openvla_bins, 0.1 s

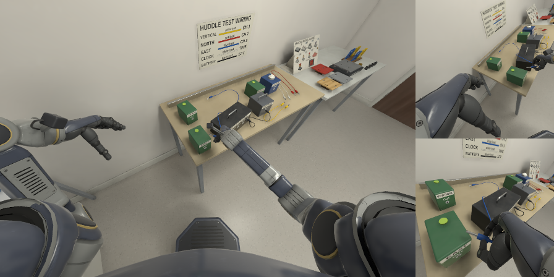R 49 -4 776, -39 39 83, 40 -74 54, 2, tips 19 34 106, 18 57 108, 6 46 62, -10 44 56, -22 42 51. L -308 7 458, 34 54 77, 1 81 -58, 96, tips 15 12 123, 21 -106 124, 4 -106 125, -13 -107 122, -28 -104 102. Base. Camera 766, 0 -58 -81

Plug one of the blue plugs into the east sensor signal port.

128 128 128 128 129 129 1 128 128 128 128 128 128 128 128 128 128 128 128 128 128 128 128 128 128 128 128 128 255 128 128 128 128 128 128 128 128 128 128 128 128 128 128 128 128 128 128
